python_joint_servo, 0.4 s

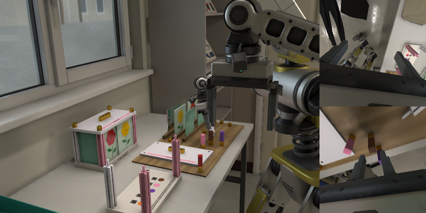R joints 93 131 -109 123 -90 88 42, 112 -469 112, -16 20 -97, -77 -64 -1, 34. L joints 134 59 -103 100 -63 111 -92, 379 300 414, 0 0 -100, 71 -71 0, 110. Torso joints 403. Base. Camera 686 859 626, -23 -93 -28, -97 25 -4
right.servo_j([1.628, 2.286, -1.901, 2.145, -1.579, 1.540, 0.740])
right.gripper.move(0.034)
left.servo_j([2.338, 1.037, -1.789, 1.743, -1.101, 1.942, -1.602])
left.gripper.move(0.110)
torso.move(0.403)
base.move(0.000, 0.000, 0.000)

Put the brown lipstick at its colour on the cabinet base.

right.servo_j([1.624, 2.281, -1.918, 2.141, -1.591, 1.525, 0.745])
